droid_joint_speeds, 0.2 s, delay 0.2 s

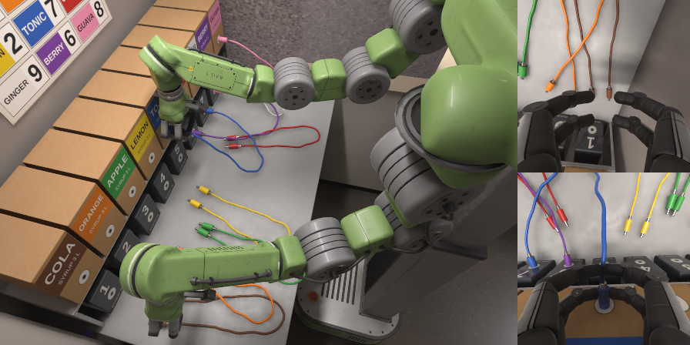R joints -19 33 42 40 119 147 50, 620 -13 1040, 6 -1 -100, 1 100 0, 0, tips 18 -9 130, 18 6 130, -18 13 130, -18 -14 130. L joints 31 -15 76 58 126 145 14, 467 415 1001, 15 3 -99, -20 98 0, 24, tips 18 20 131, 18 -20 131, -18 -20 131, -18 20 131. Torso joints 757. Base. Camera 221 503 1721, 19 -53 -83, -96 -27 -4

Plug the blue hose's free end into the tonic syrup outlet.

[0.00, -0.04, 0.07, 0.00, -0.04, 0.05, -0.03, 0.93, 0.000, -0.110, 0.045, 0.000, 0.155, 0.075, 0.000, 0.120, 0.065, 0.000, -0.130, 0.065, 0.00, -0.01, 0.01, 0.00, 0.00, 0.00, -0.01, 0.81, 0.000, 0.000, 0.000, 0.000, 0.000, 0.000, 0.000, 0.000, 0.000, 0.000, 0.000, 0.000, 0.000, 0.000, 0.000, 0.00]
